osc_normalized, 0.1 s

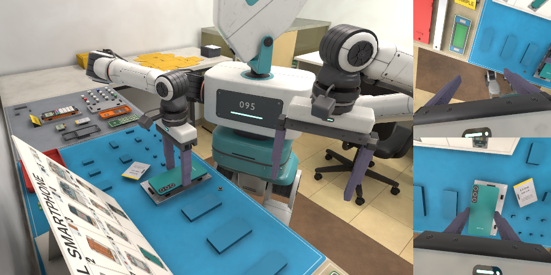R 358 -122 50, -1 0 -100, -45 -89 1, 73. L 393 213 171, 0 0 -100, 0 -100 0, 128. Base. Camera 840 198 514, -77 -37 -52, -44 90 0

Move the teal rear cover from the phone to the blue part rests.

[0.004, 0.004, 0.000, 0.000, 0.000, 0.000, -0.02, 0.000, 0.000, 0.000, 0.000, 0.000, 0.000, -1.00, 0.000, 0.000, 0.000]
